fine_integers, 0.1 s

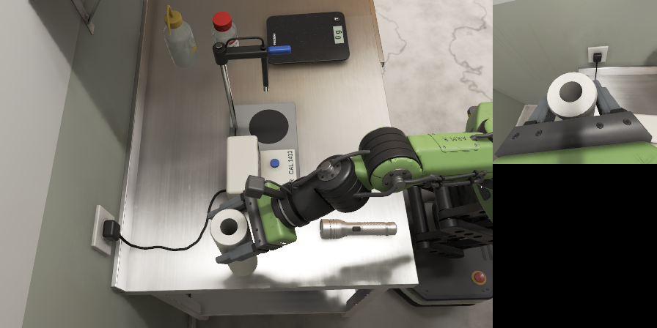R 686 257 273, 84 17 -52, 20 -98 0, 65. Camera 591 451 971, 7 -42 -90, -100 1 -8
68569,25658,27263,-26405,-2673,-14879,6519

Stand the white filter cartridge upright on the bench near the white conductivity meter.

67812,25081,27193,-26512,-2455,-14914,5941
